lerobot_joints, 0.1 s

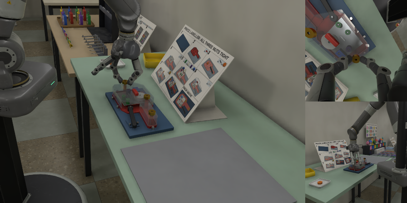R joints -34 12 -1 123 -13 52 -149, 415 232 946, 0 0 -100, -98 21 0, 20, tips 0 -23 176, 30 127 155, 0 20 178, -30 126 155. Torso joints 719. Base. Camera 607 -769 1450, -6 86 -51, 99 12 9
{"j1.pos": -33.6, "j2.pos": 12.0, "j3.pos": -0.6, "j4.pos": 123.3, "j5.pos": -13.4, "j6.pos": 51.9, "j7.pos": -149.0, "grip.pos": 13, "thumb_x.pos": 0.0, "thumb_y.pos": -23.0, "thumb_z.pos": 175.7, "index_x.pos": 30.3, "index_y.pos": 126.5, "index_z.pos": 155.0, "middle_x.pos": 0.0, "middle_y.pos": 20.0, "middle_z.pos": 177.5, "ring_x.pos": -30.3, "ring_y.pos": 126.4, "ring_z.pos": 155.2, "t1.pos": 719.1, "forward.pos": 0.0, "left.pos": 0.0, "turn_left.pos": 0.0}

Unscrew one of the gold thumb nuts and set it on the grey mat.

{"j1.pos": -30.5, "j2.pos": 12.1, "j3.pos": 2.9, "j4.pos": 123.1, "j5.pos": -14.9, "j6.pos": 52.4, "j7.pos": -169.2, "grip.pos": 3, "thumb_x.pos": 0.0, "thumb_y.pos": -15.3, "thumb_z.pos": 173.3, "index_x.pos": 30.3, "index_y.pos": 125.9, "index_z.pos": 155.6, "middle_x.pos": 0.0, "middle_y.pos": 8.6, "middle_z.pos": 173.4, "ring_x.pos": -30.3, "ring_y.pos": 126.7, "ring_z.pos": 155.7, "t1.pos": 719.0, "forward.pos": 0.0, "left.pos": 0.0, "turn_left.pos": 0.0}
